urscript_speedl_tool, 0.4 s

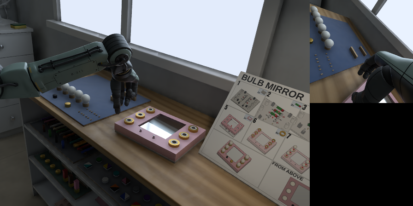R -86 409 831, 0 100 -1, 19 1 98, 51, tips 19 21 149, 30 90 150, 8 91 150, -13 48 79. Base. Camera 498, 4 43 90, 100 -9 0

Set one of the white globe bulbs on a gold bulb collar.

speedl(in_tool([0.202, 0.103, -0.010, 0.00, -0.02, 0.37]), a=5)
rq_move(151)
set_thumb([0.000, 0.004, 0.000])
set_index([0.000, -0.004, 0.000])
set_middle([0.000, -0.001, 0.000])
set_ring([0.000, 0.000, 0.000])
set_base([0.000, 0.000, 0.000])
